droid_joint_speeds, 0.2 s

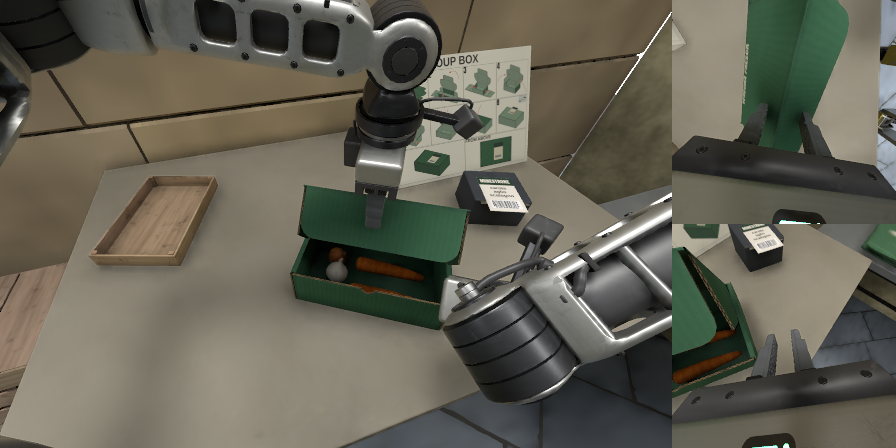R joints 106 20 -124 141 55 -103 133, 353 -160 141, 64 -37 -67, -27 -93 26, 21. L joints 110 17 -104 97 102 -79 -15, 430 16 203, 11 0 -99, -99 5 -11, 45. Torso joints 425. Base. Head 11 46. Camera 119 15 480, 68 13 -72, 19 -98 0

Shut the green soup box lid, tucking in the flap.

[0.20, -0.03, -0.33, 0.00, -0.07, 0.07, -0.40, 0.73, 0.07, 0.10, -0.25, 0.73, -0.77, 0.41, 0.77, 0.60, -0.005, 0.000, 0.000, 0.00, 0.00, 0.00]
